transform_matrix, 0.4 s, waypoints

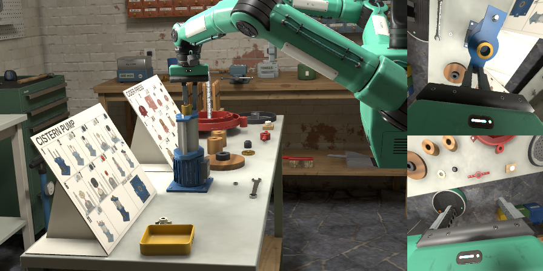R 431 -545 322, 0 0 -100, 0 -100 0, 110. L 642 -34 232, 0 0 -100, 99 16 0, 14. Base. Camera 294 1576 521, 19 -96 -23, -98 -18 -4
right matrix: 1.000 0.000 -0.002 0.431 0.000 -1.000 0.001 -0.545 -0.002 -0.001 -1.000 0.322; gripper: 0.110
left matrix: -0.157 0.988 0.001 0.642 0.988 0.157 0.003 -0.034 0.003 0.001 -1.000 0.232; gripper: 0.014
base: 0.000 0.000 0.000

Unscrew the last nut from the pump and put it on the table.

right matrix: 1.000 0.000 -0.002 0.431 0.000 -1.000 0.001 -0.546 -0.002 -0.001 -1.000 0.321
left matrix: -0.211 0.977 -0.003 0.640 0.977 0.211 -0.001 -0.036 0.000 -0.003 -1.000 0.232; gripper: 0.023
